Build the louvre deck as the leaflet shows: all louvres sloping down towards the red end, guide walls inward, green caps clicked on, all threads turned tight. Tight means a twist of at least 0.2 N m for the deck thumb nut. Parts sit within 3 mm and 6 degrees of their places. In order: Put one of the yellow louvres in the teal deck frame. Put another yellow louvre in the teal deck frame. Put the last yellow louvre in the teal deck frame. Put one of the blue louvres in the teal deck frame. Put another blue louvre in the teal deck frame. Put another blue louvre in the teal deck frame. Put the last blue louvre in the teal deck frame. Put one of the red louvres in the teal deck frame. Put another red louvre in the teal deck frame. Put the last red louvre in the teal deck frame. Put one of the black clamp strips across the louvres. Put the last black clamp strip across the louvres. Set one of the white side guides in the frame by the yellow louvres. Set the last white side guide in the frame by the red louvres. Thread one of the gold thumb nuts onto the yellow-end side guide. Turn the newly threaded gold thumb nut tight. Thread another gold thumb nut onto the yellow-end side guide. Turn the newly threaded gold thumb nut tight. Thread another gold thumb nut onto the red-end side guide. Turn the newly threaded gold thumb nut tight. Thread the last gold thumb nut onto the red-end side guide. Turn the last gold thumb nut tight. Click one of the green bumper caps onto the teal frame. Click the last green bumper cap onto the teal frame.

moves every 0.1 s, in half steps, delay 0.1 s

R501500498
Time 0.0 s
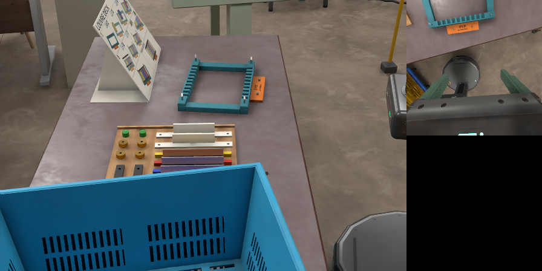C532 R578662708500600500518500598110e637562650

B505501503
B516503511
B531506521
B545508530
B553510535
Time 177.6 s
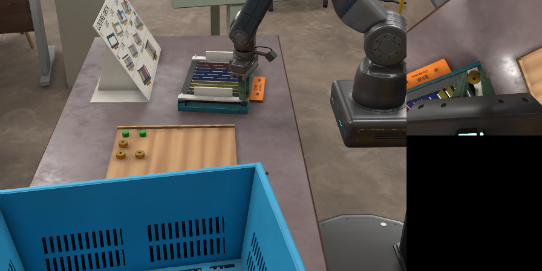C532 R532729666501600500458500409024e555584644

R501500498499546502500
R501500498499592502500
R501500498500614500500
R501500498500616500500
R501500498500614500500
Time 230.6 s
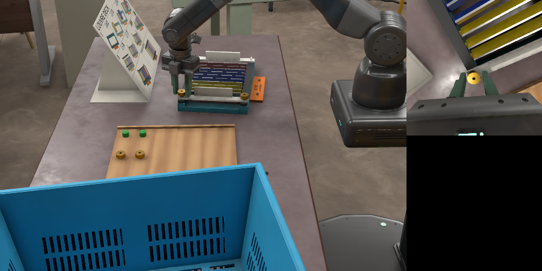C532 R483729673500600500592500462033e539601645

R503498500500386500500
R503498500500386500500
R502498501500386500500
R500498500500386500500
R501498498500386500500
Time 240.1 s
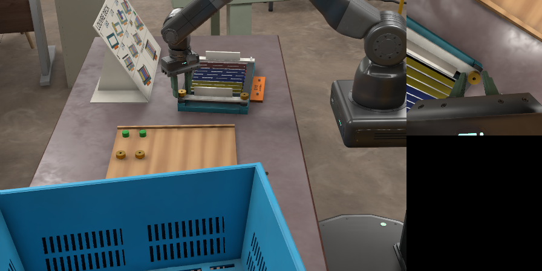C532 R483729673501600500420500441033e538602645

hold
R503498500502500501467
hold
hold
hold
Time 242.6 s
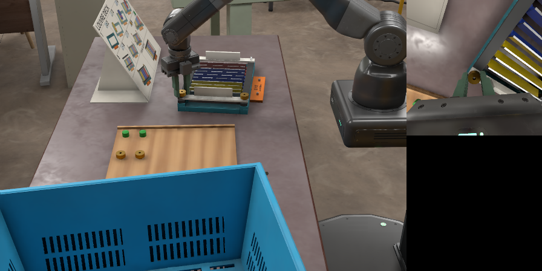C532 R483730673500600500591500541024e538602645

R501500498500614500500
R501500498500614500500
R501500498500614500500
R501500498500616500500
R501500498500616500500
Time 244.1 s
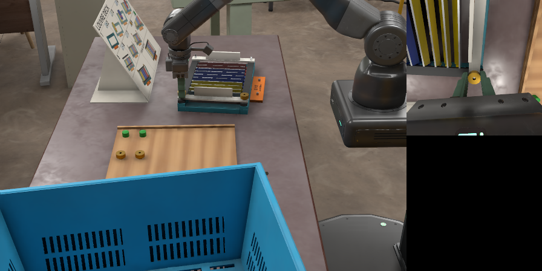C532 R483730673500600500501500400025e538602646

hold
R503498500500492500500
R503498500500456500500
R501498498500418500500
R501498498500398500500
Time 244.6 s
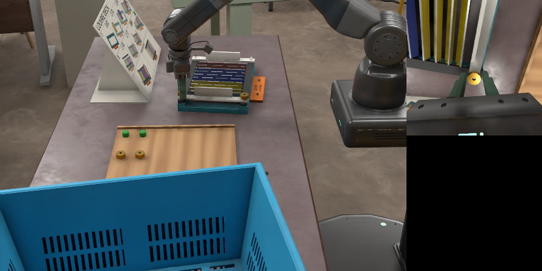C532 R483730673500600500523500403033e538602646

R501498498500394500500
R502498501500392500500
R502498501500392500500
R501498498499394502500
R501498498499394502500
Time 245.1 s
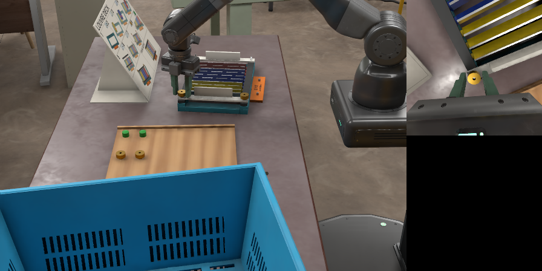C532 R483730673500600500593500464033e538602645

R503498500500392500500
R503498500500392500500
R501498498500394500500
R500498500500394500500
R501498498500392500500
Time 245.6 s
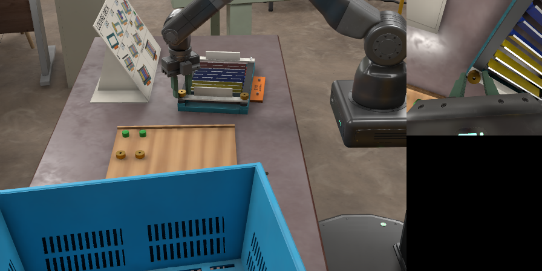C532 R483730673500600500582500558033e538602646

R503500500500392500500
R503500500502394501500
R501498498502394501500
R501498498500392500500
R501498498500392500500
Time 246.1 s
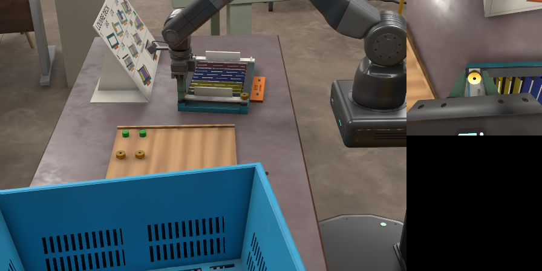C532 R483730673500600500497500600033e538602645

R502498501500394500500
R503498500500402500500
R503498500500436500500
hold
hold
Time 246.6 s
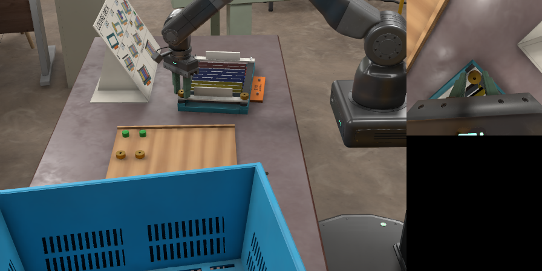C532 R483730673500600500428500570033e538602646

R501498498500500500467
hold
hold
hold
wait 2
R503500500500508500500
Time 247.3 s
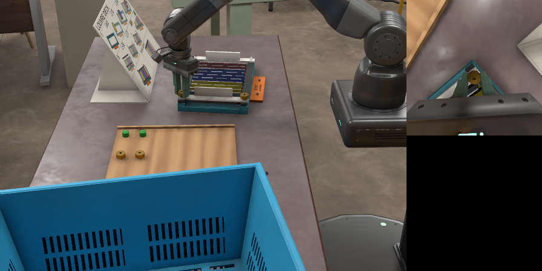C532 R483730673500600500428500569024e538602646

R503500500500544500500
R503500500500584500500
R501500498500604500500
R501500498500608500500
R501500498500608500500
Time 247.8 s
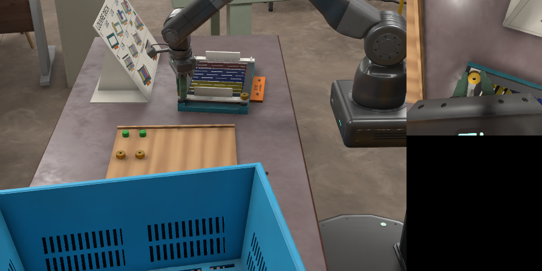C532 R483730673500600500480500598024e538602646

R503500500500608500500
R503500500500608500500
R503500500500608500500
R501500498500608500500
R501500498500608500500
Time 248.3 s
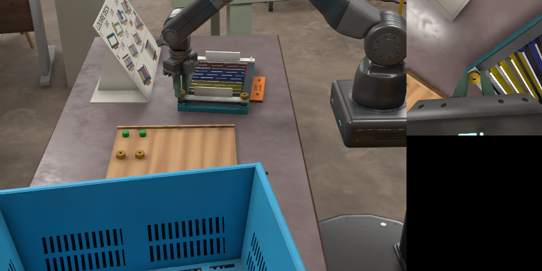C532 R483730673500600500571500570024e538602645

R501500498500608500500
R501500498500608500500
R501500498500608500500
R501500498500608500500
R501500498500608500500
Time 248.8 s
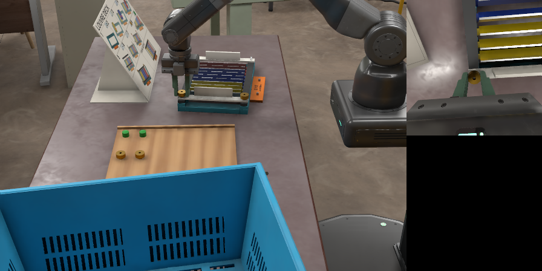C532 R483730673500600500598500479024e538602645

R501500498500608500500
R501500498500608500500
R501500498500604500500
R503500500500568500500
hold
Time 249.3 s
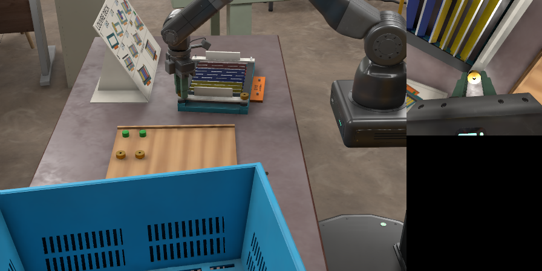C532 R483730673500600500542500409027e538602645

hold
hold
R503500500500502500512
hold
hold
hold
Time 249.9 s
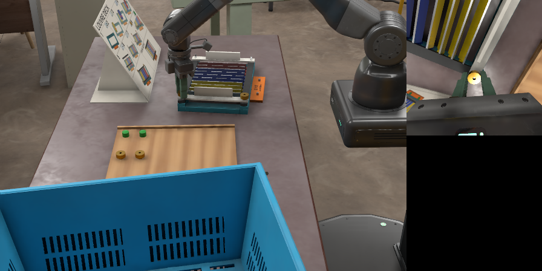C532 R483730673500600500537500407026e538602645

hold
R501498498
R501484498499498502500
R501462498499496502500
R496444485500478500500
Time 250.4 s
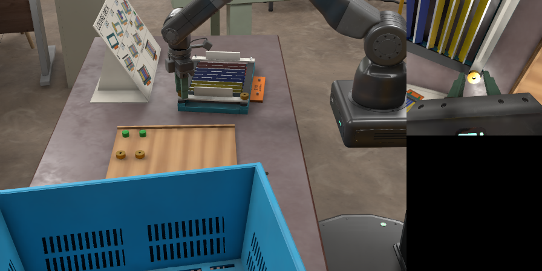C532 R483728673500600499538499407038e539601645

R487440461502448501500
R476454435502426501500
R471472417500416500500
R469488410500414500500
R469496408500414500500
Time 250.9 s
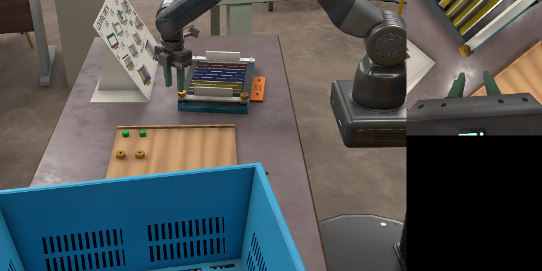C532 R478717658500600500581500442038e542595638

R469498408500414500500
R469498408500414500500
R470500409500414500500
R469500408500414500500
R467498409500414500500
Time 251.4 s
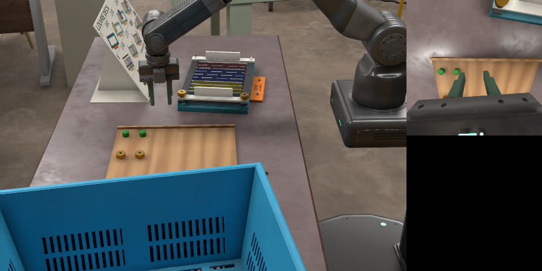C532 R469717634500600500598500518038e539598624

R467498409498414499500
R469502410498416499500
R471506414500420500500
R476514425499430502500
R479526437499442502500
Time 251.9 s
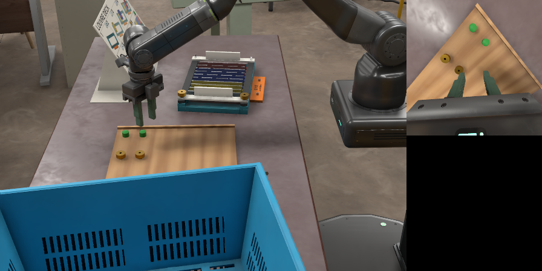C532 R460718610500600501559499581038e536605611

R483540453500462500500
R488552466500484500500
R494552481
R499542492
R500526497499500502500
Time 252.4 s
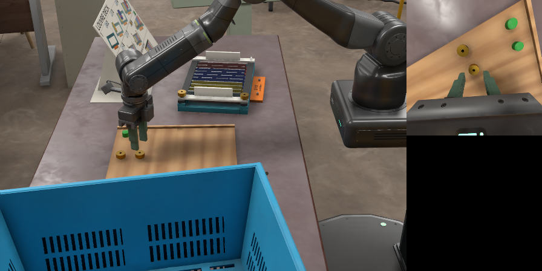C532 R456730600501600501539499592038e531615604

R502512501
hold
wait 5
R500498503
hold
hold
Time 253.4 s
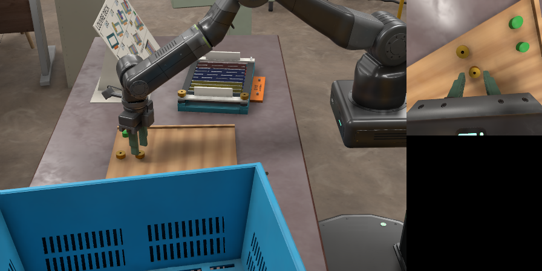C532 R456733600500600500539500592038e530618603

hold
R502510501
R502522501
R502528501
R502522501
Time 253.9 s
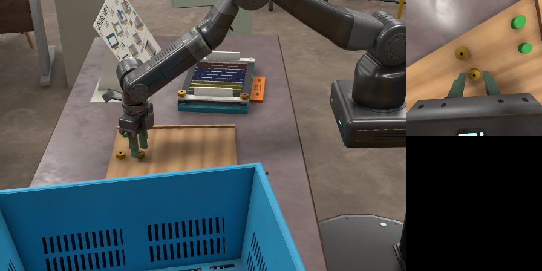C532 R456736600500600500539500592038e529619603

R504512501
R502502501
hold
R502498501500500500462
hold
hold
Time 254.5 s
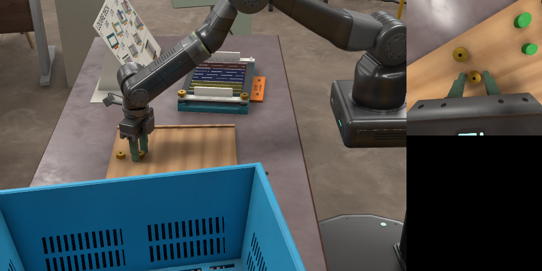C532 R456739600500600500539500592038e528621603

hold
hold
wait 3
R502474501
R502446501500496500500
R506422509500482500500
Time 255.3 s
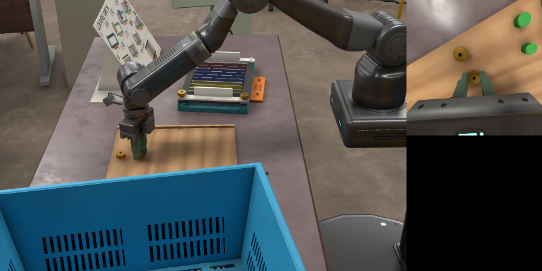C532 R456737600500600500539500592024e529620603

R515418521500468500500
R529426546500460500500
R540444567500458500500
R551466582500456500500
R557484591501454498500
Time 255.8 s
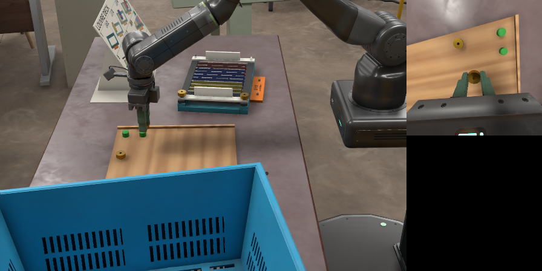C532 R461719609499600500512500599024e537605609

R559496593501452498500
R557498594500452500500
R557498594500452500500
R559498595501452498500
R560500594501452498500
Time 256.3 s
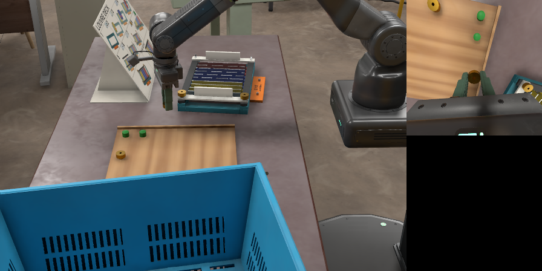C532 R476717633500600500469500595024e543594622

R559498593500452500500
R559498593500452500500
R559498593502452501500
R559498593502452501500
R559498593501452498500
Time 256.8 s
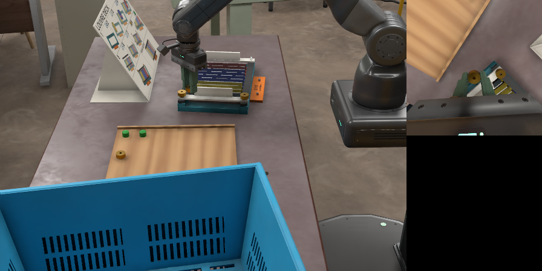C532 R492717658500600500431500573024e549588636

R559498593501454498500
R559500593500454500500
R559498593500452500500
R557498594502452501500
R559498593503452500500
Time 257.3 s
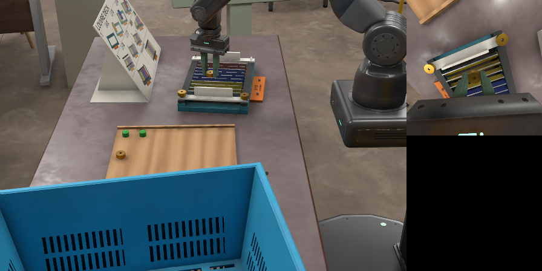C532 R507717683500600499407500537024e555586651

R559498593503452500500
R557498591500452500500
R559498593500452500500
R560498591501452498500
R558498590503452500500
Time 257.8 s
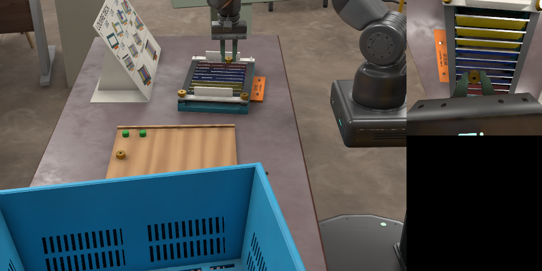C532 R522717708500600499400500494024e562586666

R555498587502454501500
R553500583500456500500
R547506571500462500500
R539510558501470498500
R530516544503482500500
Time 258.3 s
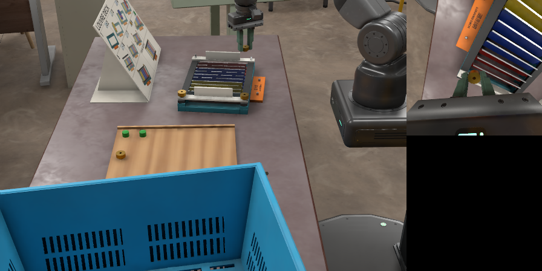C532 R536718731500600499411499455024e568589680

R522522531
R513528519
R507530508
R503520500
hold
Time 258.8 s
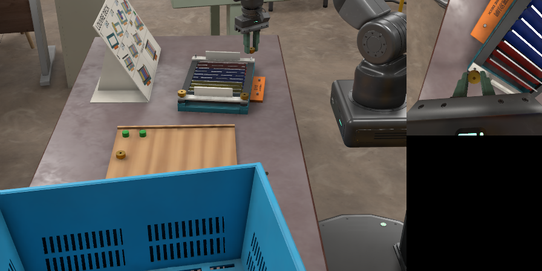C532 R541724739500600500415500448024e568594687

hold
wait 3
R502498497
hold
R501498496
hold
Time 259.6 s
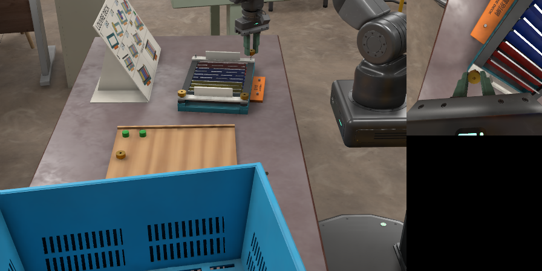C532 R541725739500600500415500448024e568594687

R501498498
hold
R501506498
R502512497
R502516497
R501514498
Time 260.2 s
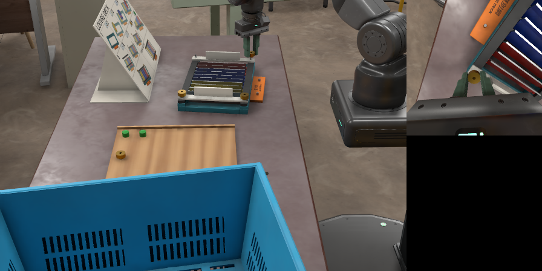C532 R541727738500600500415500448024e567595687

hold
R501500498
hold
hold
R501500498500546500500
R501500498500592500500
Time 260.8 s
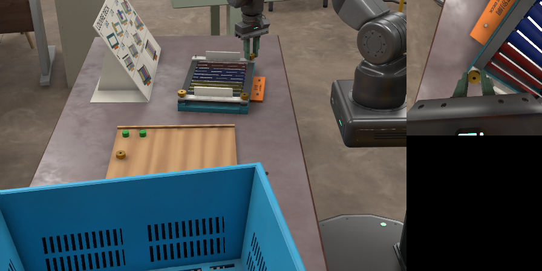C532 R541729738500600500413500451024e566596688

R501500498500612500500
R501500498500614500500
R501500498500614500500
R500500500500614500500
R500500500502614501500
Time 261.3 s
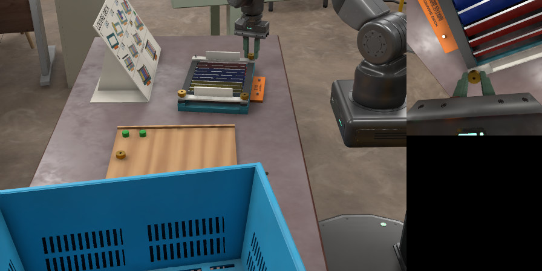C532 R541729738500600500412500548024e566596688

R500500500502614501500
R500500500500614500500
R500500500500616500500
R500500500502616501500
R500500500502614501500
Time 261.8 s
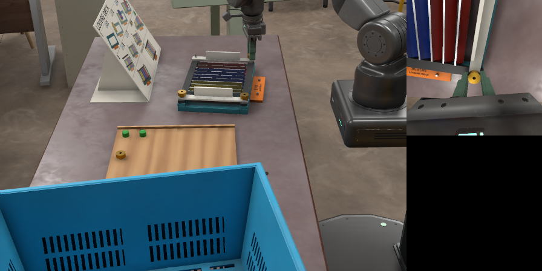C532 R541729738500600500499500600024e566596688

R500500500500614500500
R500500500500614500500
R500500500500614500500
R500500500500614500500
R500500500500614500500
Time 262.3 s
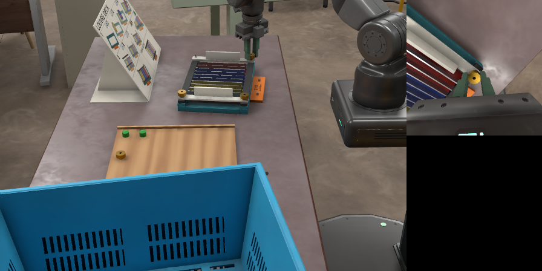C532 R541729738500600500586500552024e566596688

R500500500500614500500
R502500501500614500500
R502500501500614500500
R502500501500614500500
R502500501500614500500
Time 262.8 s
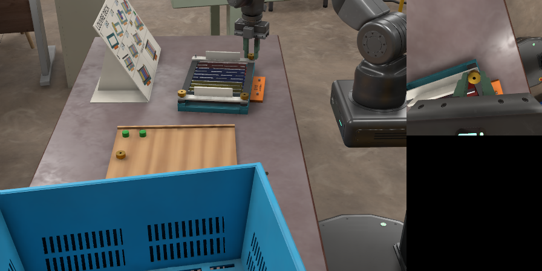C532 R541729738500600500588500452024e566596688

R502500501500614500500
R502500501500614500500
R502500501500614500500
R502500501500614500500
R502500501500614500500
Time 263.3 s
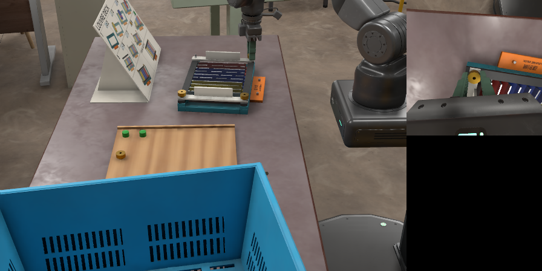C532 R541729738500600500502500400024e566596688

R503500500500606500500
R503500500500568500500
R501500498500526500500
hold
hold
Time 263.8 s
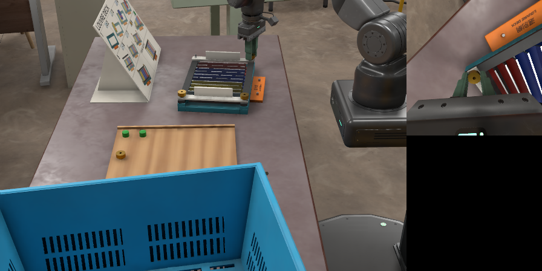C532 R541729738500600500444500417024e566596688

R503500500500500500510
R503500500500500500509
hold
hold
R501498498500490500500
R501498498500452500500
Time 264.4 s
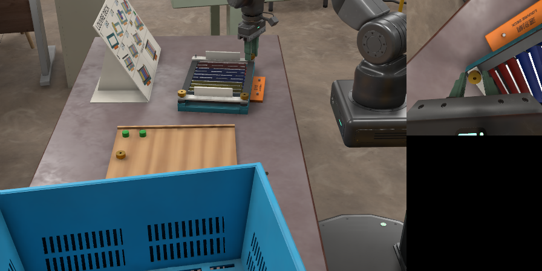C532 R541729738500600500444500417033e566596689

R501498498500412500500
R501498498500390500500
R501498498500386500500
R501498498500386500500
R501498498500386500500
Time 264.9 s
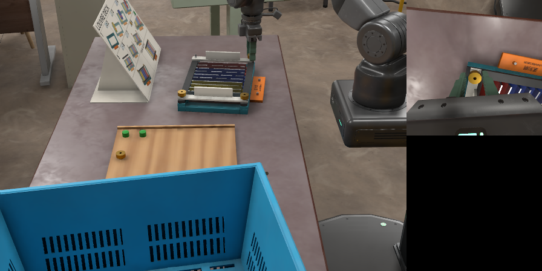C532 R541729739500600500525500403033e566596689

R501498498500386500500
R502498497500386500500
R502498497500386500500
R501498498500386500500
R501498498500386500500
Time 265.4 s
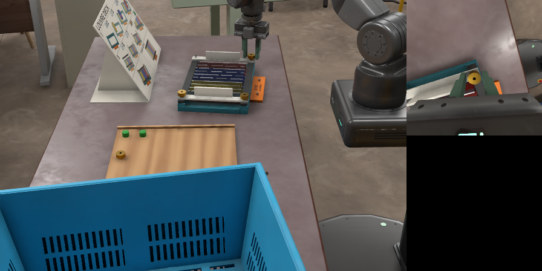C532 R541729738500600500596500473033e566596688

R501498498500386500500
R501498498500386500500
R501498498500386500500
R501498498500386500500
R503498500500386500500
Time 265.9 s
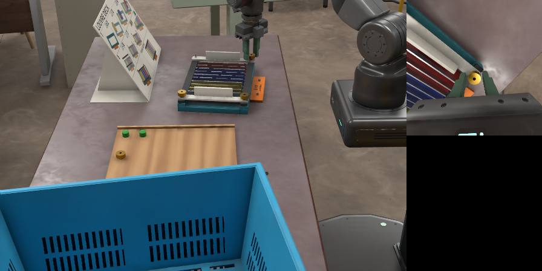C532 R541729738500600500571500570033e566596688

R503498500500386500500
R501498498500386500500
R501498498500386500500
R501498498500386500500
R501498498500386500500
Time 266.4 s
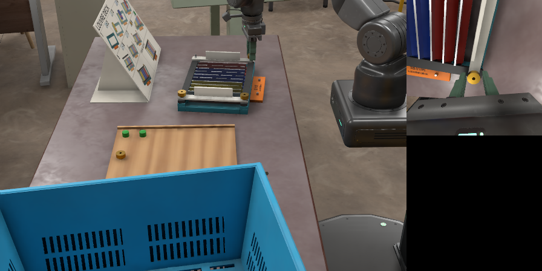C532 R541729738500600500475500597033e566596688

R501498498500386500500
R501498498500384500500
R501498498502384501500
R501498498502386501500
R502498497500394500500
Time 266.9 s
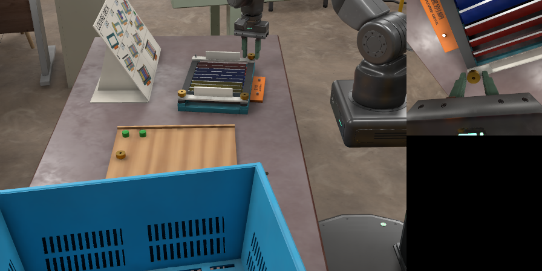C532 R541729738500600500403500526033e566596688

R501498498500432500500
hold
hold
R502498497500500500467
hold
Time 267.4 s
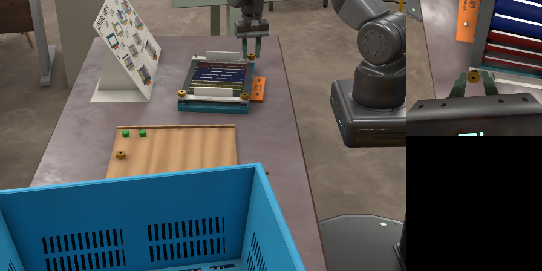C532 R541729738500600500401500486033e566596688

R501498498
hold
R500498500500508500500
R500498500500548500500
R500498500500590500500
